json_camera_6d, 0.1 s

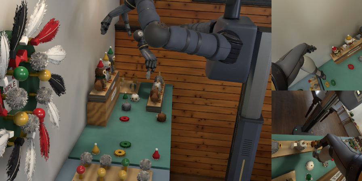R 87 -120 1937, -9 93 35, 71 31 -64, 3, tips 15 34 123, 16 59 125, 7 45 63, -10 43 55, -22 42 51. L -86 -265 1453, -5 93 37, 98 12 -16, 96, tips 15 12 123, 21 -106 124, 4 -106 125, -13 -107 122, -28 -104 102. Base. Camera 775, 5 -93 -37
{"right": {"position": [0.087, -0.120, 1.937], "rotation": [0.702, -0.193, 0.685, 0.706, 0.310, -0.637], "gripper": 0.003, "thumb": [0.015, 0.034, 0.123], "index": [0.016, 0.059, 0.125], "middle": [0.007, 0.045, 0.063], "ring": [-0.010, 0.043, 0.055], "little": [-0.022, 0.042, 0.051]}, "left": {"position": [-0.086, -0.265, 1.453], "rotation": [0.197, -0.353, 0.915, 0.979, 0.119, -0.165], "gripper": 0.096, "thumb": [0.015, 0.012, 0.123], "index": [0.021, -0.106, 0.124], "middle": [0.004, -0.106, 0.125], "ring": [-0.013, -0.107, 0.122], "little": [-0.028, -0.104, 0.102]}, "base": [0.000, 0.000, 0.000]}

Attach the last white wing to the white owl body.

{"right": {"position": [0.109, -0.106, 1.930], "rotation": [0.473, -0.267, 0.840, 0.877, 0.233, -0.420], "gripper": 0.000, "thumb": [0.016, 0.045, 0.120], "index": [0.017, 0.047, 0.121], "middle": [0.007, 0.045, 0.062], "ring": [-0.010, 0.043, 0.056], "little": [-0.021, 0.042, 0.051]}, "left": {"position": [-0.086, -0.265, 1.453], "rotation": [0.197, -0.353, 0.915, 0.979, 0.119, -0.165], "gripper": 0.096, "thumb": [0.015, 0.012, 0.123], "index": [0.021, -0.106, 0.124], "middle": [0.004, -0.106, 0.125], "ring": [-0.013, -0.107, 0.122], "little": [-0.028, -0.104, 0.102]}, "base": [0.000, 0.000, 0.000]}
